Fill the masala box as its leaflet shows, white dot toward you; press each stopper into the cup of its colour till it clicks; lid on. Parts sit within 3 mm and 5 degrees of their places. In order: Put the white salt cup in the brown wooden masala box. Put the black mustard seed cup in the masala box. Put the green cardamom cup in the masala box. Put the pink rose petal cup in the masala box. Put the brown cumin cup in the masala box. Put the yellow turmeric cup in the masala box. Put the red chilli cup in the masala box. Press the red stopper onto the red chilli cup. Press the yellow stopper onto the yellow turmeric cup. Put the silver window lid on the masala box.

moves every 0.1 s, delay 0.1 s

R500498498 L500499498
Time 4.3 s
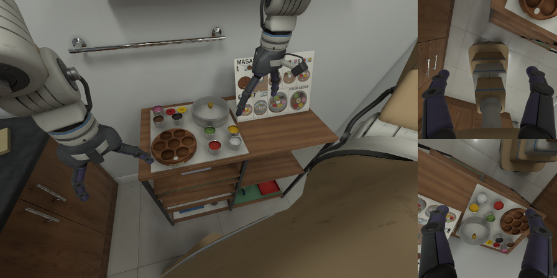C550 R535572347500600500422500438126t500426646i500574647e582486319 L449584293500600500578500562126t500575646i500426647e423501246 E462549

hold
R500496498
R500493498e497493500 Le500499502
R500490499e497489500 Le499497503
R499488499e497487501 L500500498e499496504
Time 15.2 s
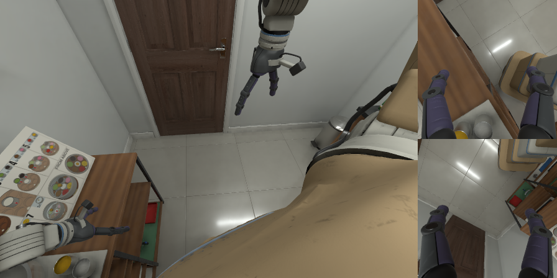C550 R535572348500600500422500438126t500426646i500574647e580484318 L414654288521587545591500458126t500575646i500426647e399592202 E462549

hold
E501500
E513500
E538500
E570500
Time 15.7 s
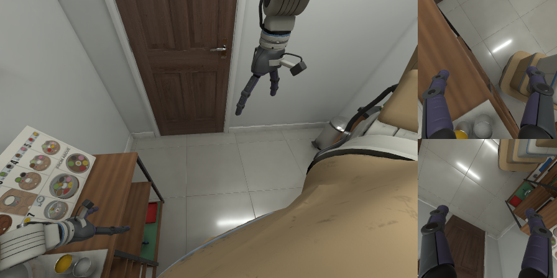C550 R538572347500600500420500440126t500426646i500574647e583484316 L415654291522587545590500456126t500575646i500426647e398592205 E464549

E601499
E627499
E644499
E649499
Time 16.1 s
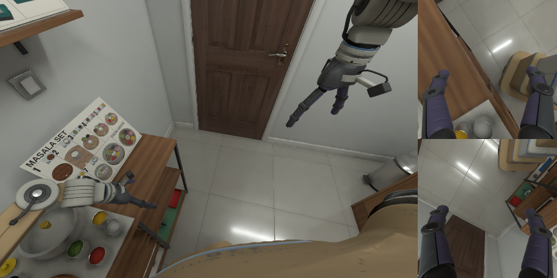C550 R585572320500600500402500480126t500426646i500574647e611484273 L449654321539587531562500422126t500575646i500426647e397592251 E489549

E643499
E625499
E598499
E564500
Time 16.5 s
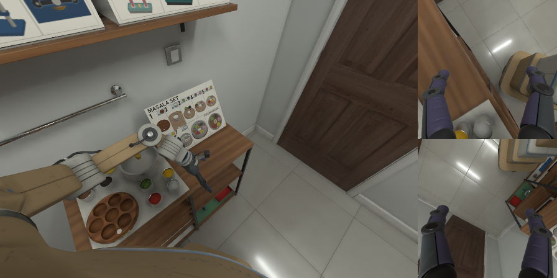C549 R621572257500600500408500539126t500426646i500574647e616484203 L511654335550587503507500400126t500575646i500426647e428592307 E524549

hold
hold
hold
hold
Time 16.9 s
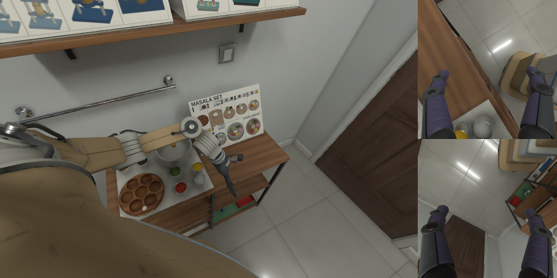C549 R624572237500600500416500554126t500426646i500574647e610484184 L528654332549587495490500400126t500575646i500426647e441592318 E533549

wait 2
Lt500499500i500501500
L496499500500498500500t500488500i500512500
L493500501500496499500
L488502502500492498500t500489500i500511500
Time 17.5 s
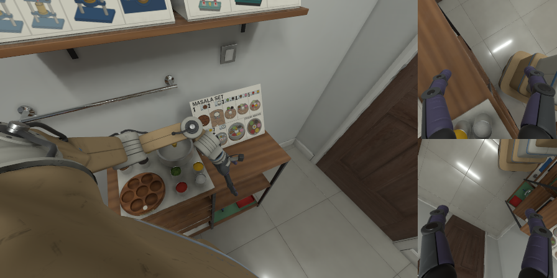C549 R624572237500600500416500554126t500426646i500574647e610484184 L527655332550587496493500400112t500565646i500436647e440592317 E533549

L484504502500488498500t500493500i500511500
L481505503500485498500t500494500i500511500
L478506503500484497500t500495500i500511500
L477506504501483497500t500495500i500511500
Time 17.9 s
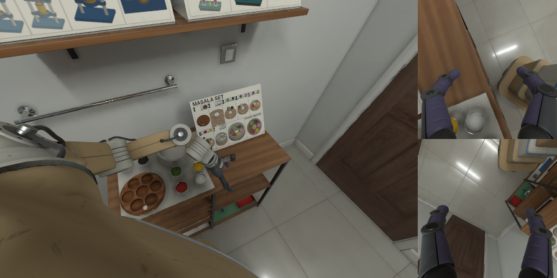C549 R624572237500600500416500554126t500426646i500574647e610484184 L519657334552585507514499401092t500556646i500448647e429595311 E533549

L478506504501483497500t500493500i500510500
L479506503501483497500t500492500i500504500
L478506503502482497500t500492500i500504500
L478505504502483497500t500492500
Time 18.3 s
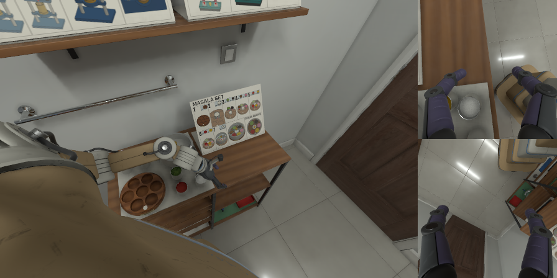C549 R624572237500600500416500554126t500426646i500574647e610484184 L510660336552583522540500408075t500548646i500456647e419597303 E533549

L478506504502483498500t500499500i500509499
L478506503502482498500t500500499i500501500
L479506503502483498500t500498500e486501483
L479506504502483497500t500496500i500505500e489501484
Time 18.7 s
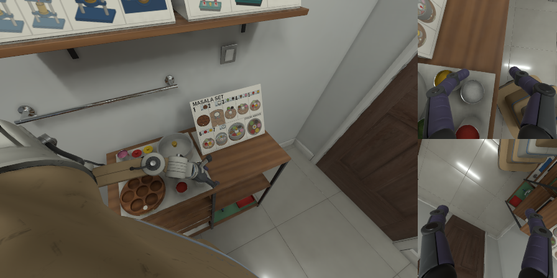C549 R624572237500600500416500554126t500426646i500574647e611484185 L500663338547581536562500421068t500545646i500460647e411598295 E533549

L479506504503483498500t500498500i500499500e492502482
L480507503503484499500t500499500e496504483
L483509502502486499500
L488510501502490499500i500498500
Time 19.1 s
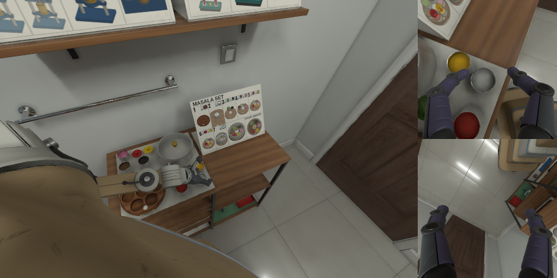C549 R624572237500600500416500554126t500426646i500574647e611484185 L492667340539579548578500438066t500542646i500460647e409599288 E533549

L493508501502495499500
L496505500501498500500
hold
L500499499
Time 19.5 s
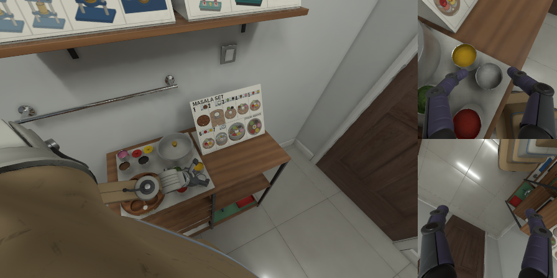C549 R624572237500600500416500554126t500426646i500574647e611484185 L490670341537578551581500442066t500542646i500459647e410600286 E533549

hold
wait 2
L500499500
hold
L500499500
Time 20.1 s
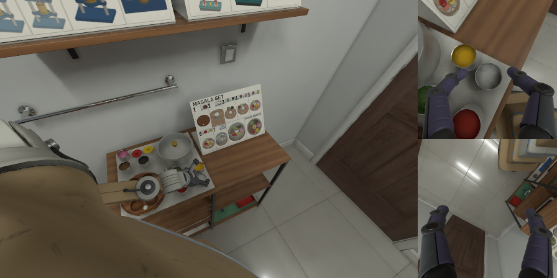C549 R624572237500600500416500554126t500426646i500574647e611484185 L490670341537578551581500442066t500542646i500459647e410600286 E533549

hold
hold
L499502498
L499507497
L498513496
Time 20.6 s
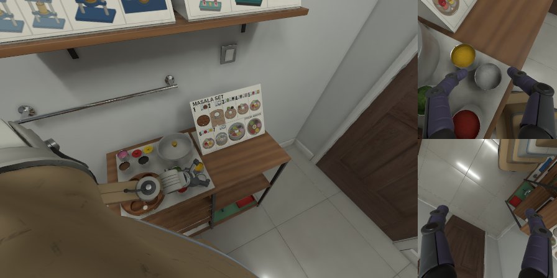C549 R624572237500600500416500554126t500426646i500574647e611484185 L490671340537578551581500442066t500542646i500459647e411601285 E533549

L498516497
L499514498
L499509499
L499504500
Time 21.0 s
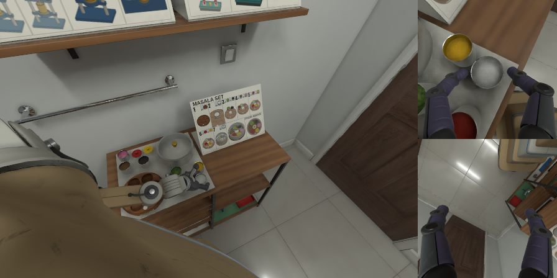C549 R624572237500600500416500554126t500426646i500574647e611484185 L490677340537578551581500442066t500542646i500459647e413602284 E533549

hold
hold
L500498499t500495500i500505500
hold
Lt500495500i500505500
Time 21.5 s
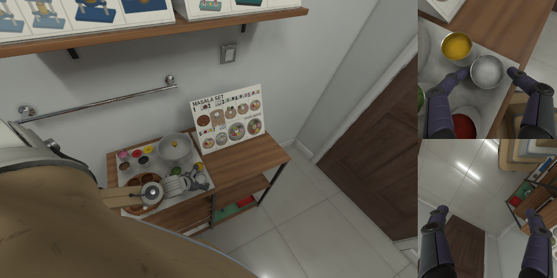C549 R624572237500600500416500554126t500426646i500574647e611484185 L490678340537578551581500442062t500539646i500461647e413602284 E533549

Lt500495500i500505500
Lt500495500i500505500
Lt500495500i500505500
Lt500498500i500501500
